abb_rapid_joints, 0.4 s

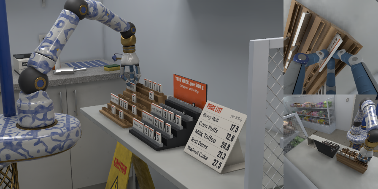R joints -32 33 8 83 -6 61 25, 486 320 137, 5 2 -100, 96 28 5, 9, tips 0 -14 146, 9 6 147, -11 7 147. Torso joints 535. Base. Camera 193 -1664 571, 16 96 -24, 98 -17 -2
MoveAbsJ [-31.8,33.0,8.0,83.3,-6.1,61.0,25.1], vmax, fine, tool0;
g_MoveTo 8.8;
Set_thumb [0.0,-14.2,146.3];
Set_index [8.5,5.6,147.3];
Set_middle [-10.8,6.8,146.8];
Set_torso [535.0];
Set_base [0.0,0.0,0.0];

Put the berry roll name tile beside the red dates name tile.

MoveAbsJ [-31.8,32.8,8.1,82.9,-6.0,61.7,25.0], vmax, fine, tool0;
g_MoveTo 19.6;
Set_thumb [0.0,12.8,129.4];
Set_index [-23.4,-13.3,118.0];
Set_middle [21.3,-11.9,119.3];
